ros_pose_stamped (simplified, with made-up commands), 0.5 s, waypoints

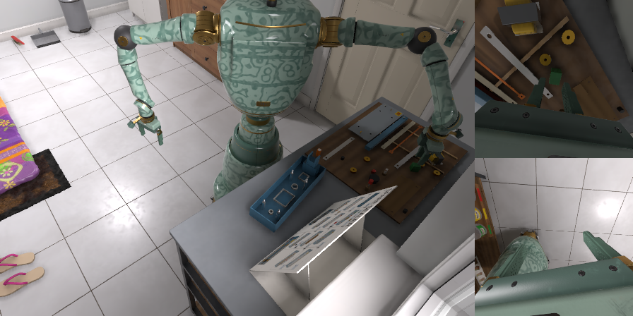R 102 -523 682, 0 0 -100, -56 -83 0, 110. L 387 618 875, 0 0 -100, 98 -20 0, 33. Base. Camera 1258 -140 1798, -68 2 -73, 0 100 3
right_pose: {position: {x: 0.1025, y: -0.5231, z: 0.6823}, orientation: {x: 0.956, y: -0.293, z: 0.002, w: 0.000}}
right_gripper: {position: 0.1100}
left_pose: {position: {x: 0.3869, y: 0.6179, z: 0.8754}, orientation: {x: -0.775, y: -0.632, z: 0.002, w: 0.001}}
left_gripper: {position: 0.0333}
base: {forward: 0.0000, left: 0.0000, turn_left: 0.000}

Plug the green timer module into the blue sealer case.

right_pose: {position: {x: 0.1025, y: -0.5231, z: 0.6822}, orientation: {x: 0.956, y: -0.293, z: 0.002, w: 0.000}}
left_pose: {position: {x: 0.3896, y: 0.6195, z: 0.8329}, orientation: {x: -0.759, y: -0.652, z: -0.002, w: 0.001}}
base: {forward: 0.0000, left: 0.0001, turn_left: 0.000}
